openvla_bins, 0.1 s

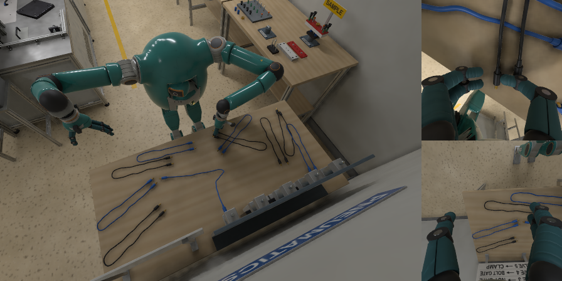R -503 -15 812, -2 47 88, 92 -35 20, 126, tips 0 -75 146, 12 74 147, -12 74 147. L 43 -58 1123, -8 44 89, -41 80 -43, 26, tips 0 22 130, 12 -21 131, -12 -21 131. Base. Camera 974, 2 -47 -88

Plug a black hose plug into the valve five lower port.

128 128 128 128 128 128 255 128 128 128 128 128 128 128 128 128 129 126 129 128 128 128 54 128 128 128 128 128 128 128 128 128 128 128 128
